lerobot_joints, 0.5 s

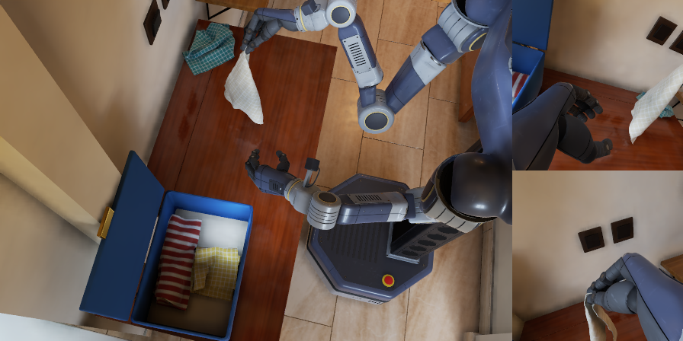R joints -39 39 40 117 -6 -84 36, 559 -109 330, 47 61 -63, 84 -54 10, 0, tips 17 43 126, 23 52 126, 8 48 127, -12 47 122, -28 49 110. L joints 76 -17 -60 116 38 -68 12, 459 84 164, 22 -82 -53, -96 -26 0, 42, tips 15 -18 124, 21 -75 125, 4 -76 125, -13 -76 122, -28 -77 109. Torso joints 620. Base. Camera 401 558 1233, 7 -37 -93, -97 -23 2
{"right_j1.pos": -38.7, "right_j2.pos": 38.5, "right_j3.pos": 40.1, "right_j4.pos": 116.6, "right_j5.pos": -5.8, "right_j6.pos": -84.1, "right_j7.pos": 35.7, "right_grip.pos": 0, "right_thumb_x.pos": 17.0, "right_thumb_y.pos": 42.7, "right_thumb_z.pos": 125.7, "right_index_x.pos": 22.8, "right_index_y.pos": 52.0, "right_index_z.pos": 126.2, "right_middle_x.pos": 7.8, "right_middle_y.pos": 48.4, "right_middle_z.pos": 126.8, "right_ring_x.pos": -12.4, "right_ring_y.pos": 47.1, "right_ring_z.pos": 121.7, "right_little_x.pos": -27.9, "right_little_y.pos": 48.6, "right_little_z.pos": 109.6, "left_j1.pos": 76.1, "left_j2.pos": -16.5, "left_j3.pos": -59.9, "left_j4.pos": 116.1, "left_j5.pos": 38.1, "left_j6.pos": -68.1, "left_j7.pos": 11.8, "left_grip.pos": 44, "left_thumb_x.pos": 14.9, "left_thumb_y.pos": -18.4, "left_thumb_z.pos": 124.3, "left_index_x.pos": 21.3, "left_index_y.pos": -75.1, "left_index_z.pos": 125.3, "left_middle_x.pos": 3.9, "left_middle_y.pos": -75.5, "left_middle_z.pos": 125.0, "left_ring_x.pos": -12.6, "left_ring_y.pos": -75.6, "left_ring_z.pos": 121.8, "left_little_x.pos": -27.9, "left_little_y.pos": -77.4, "left_little_z.pos": 109.0, "t1.pos": 620.1, "forward.pos": 0.0, "left.pos": 0.0, "turn_left.pos": 0.0}

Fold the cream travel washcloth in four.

{"right_j1.pos": -35.5, "right_j2.pos": 45.7, "right_j3.pos": 30.9, "right_j4.pos": 112.3, "right_j5.pos": -19.6, "right_j6.pos": -93.6, "right_j7.pos": 29.3, "right_grip.pos": 0, "right_thumb_x.pos": 19.4, "right_thumb_y.pos": 78.4, "right_thumb_z.pos": 108.5, "right_index_x.pos": 18.5, "right_index_y.pos": 30.4, "right_index_z.pos": 116.3, "right_middle_x.pos": 4.6, "right_middle_y.pos": 37.5, "right_middle_z.pos": 120.6, "right_ring_x.pos": -12.4, "right_ring_y.pos": 47.8, "right_ring_z.pos": 121.7, "right_little_x.pos": -27.9, "right_little_y.pos": 49.1, "right_little_z.pos": 109.5, "left_j1.pos": 76.1, "left_j2.pos": -16.6, "left_j3.pos": -59.9, "left_j4.pos": 116.1, "left_j5.pos": 38.0, "left_j6.pos": -68.1, "left_j7.pos": 11.8, "left_grip.pos": 44, "left_thumb_x.pos": 15.0, "left_thumb_y.pos": -18.7, "left_thumb_z.pos": 124.3, "left_index_x.pos": 21.3, "left_index_y.pos": -74.7, "left_index_z.pos": 125.3, "left_middle_x.pos": 3.9, "left_middle_y.pos": -75.6, "left_middle_z.pos": 125.0, "left_ring_x.pos": -12.5, "left_ring_y.pos": -75.2, "left_ring_z.pos": 121.8, "left_little_x.pos": -27.9, "left_little_y.pos": -77.1, "left_little_z.pos": 109.0, "t1.pos": 620.1, "forward.pos": 0.0, "left.pos": 0.1, "turn_left.pos": 0.0}
